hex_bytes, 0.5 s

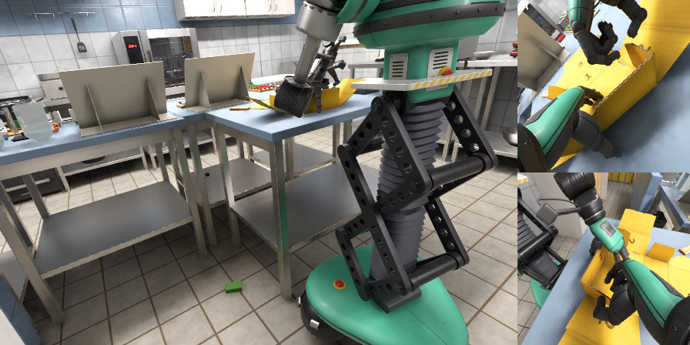R 315 177 1268, 32 87 -37, -89 14 -44, 15, tips 17 26 106, 17 68 108, 6 44 74, -10 41 66, -22 40 59. L 216 241 1191, 1 100 0, 25 -1 -97, 96, tips 15 10 123, 21 -106 124, 4 -113 124, -12 -107 121, -28 -105 102. Base. Camera 1117, -4 40 91, 100 9 0

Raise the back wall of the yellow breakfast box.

44578D5948081FA8B4D8280080080080080080080080080080080080080A7FF80D8007FC80280080080018D7FE7F38078008008007FF853802800800800800800800800800800
